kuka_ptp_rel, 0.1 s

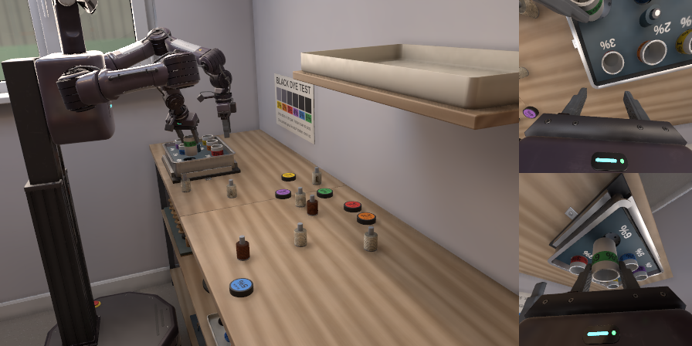R joints 99 20 -101 118 -54 -14 125, 401 93 148, 24 43 -87, -87 50 0, 47. L joints 111 19 -117 84 -71 20 139, 550 92 159, 4 -1 -100, 27 96 0, 68. Torso joints 731. Base. Camera 246 -1588 587, 23 91 -33, 96 -26 -6

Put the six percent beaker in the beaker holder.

R: PTP_REL {A1 -0.30, A2 -0.60, A3 -0.18, A4 -0.33, A5 0.40, A6 -0.23, A7 -0.63}
R: GRIP(44.6)
L: PTP_REL {A1 -0.80, A2 -4.82, A3 -0.44, A4 -5.40, A5 -0.30, A6 2.17, A7 -0.82}
